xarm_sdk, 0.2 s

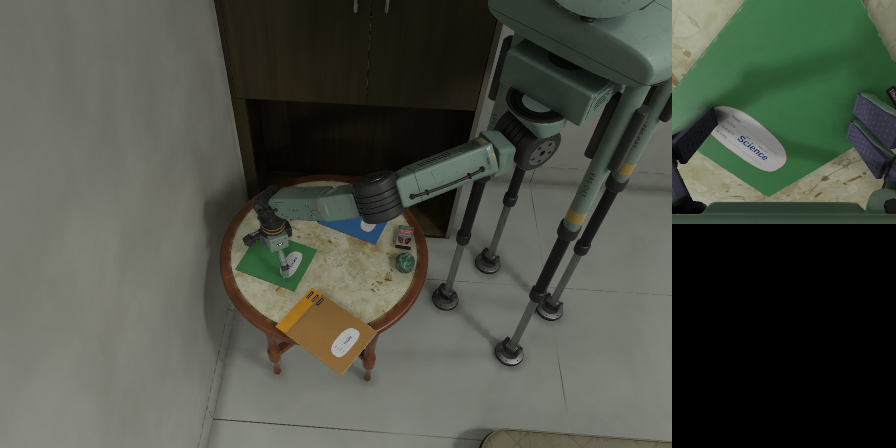R 642 -416 524, 1 0 -100, -33 -95 0, 120. Base. Camera 1202 410 1933, -43 -45 -79, -72 69 0
arm.set_servo_cartesian([641.7, -415.6, 524.4, -179.9, -0.5, -19.1])
arm.set_gripper_position(850)
base.move(0.0, 0.0, 0.0)

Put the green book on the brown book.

arm.set_servo_cartesian([591.2, -405.7, 519.4, -179.9, 0.0, -20.9])
base.move(-0.1, 0.1, 0.0)
